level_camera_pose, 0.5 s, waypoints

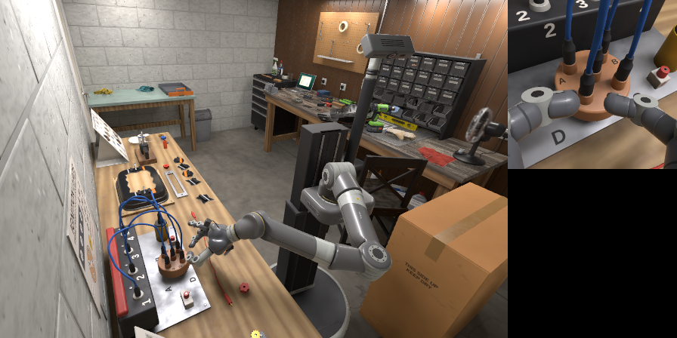R -197 750 692, -86 51 1, -2 -5 100, 22, tips 0 -24 157, 30 112 167, 0 21 160, -30 115 165. Base. Camera 867, 3 49 87, 100 -5 0
R451687423414551501498495600022t500500500i500500500m500500500r500500500 B500500500

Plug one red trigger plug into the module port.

R458679434429567477465495594023t500500501i500512490r500511492
